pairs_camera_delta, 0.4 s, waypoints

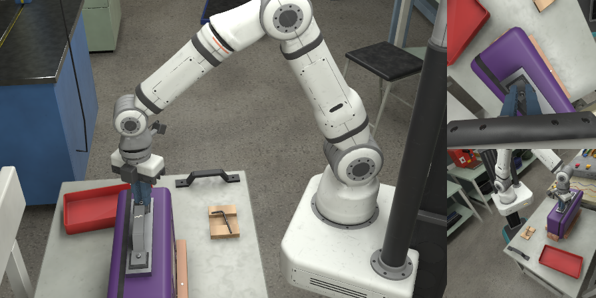R -186 113 1246, 2 81 58, 90 24 -37, 13. Base. Camera 1793, -2 -81 -59

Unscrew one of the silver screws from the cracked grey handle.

position x=+3 y=+2 z=-3 rotation rx=+1.0 ry=+39.0 rz=+27.7 | base forward=+0 left=+0 turn_left=+0.0
